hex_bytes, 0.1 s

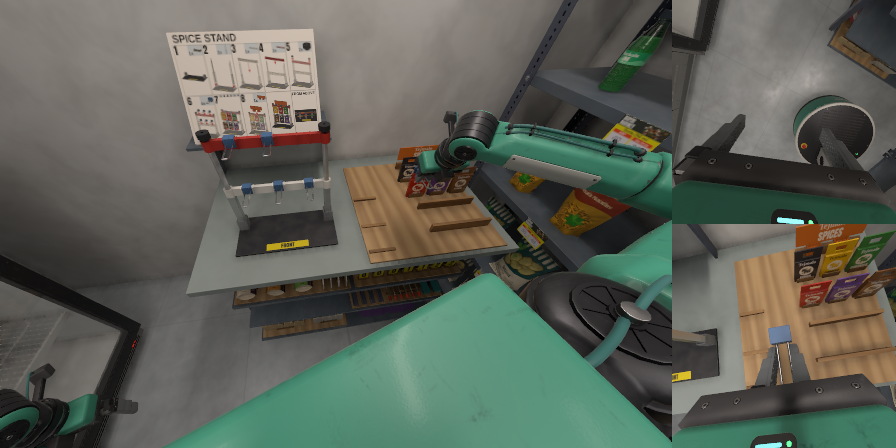R 251 396 524, -7 86 51, 99 0 15, 19. L -521 664 -5, 0 100 0, 90 0 43, 110. Base. Head -26 49. Camera 1487, 0 75 66, 100 0 0

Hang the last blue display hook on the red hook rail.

8176F4780800800800FFF800800800800800800000800800800800800
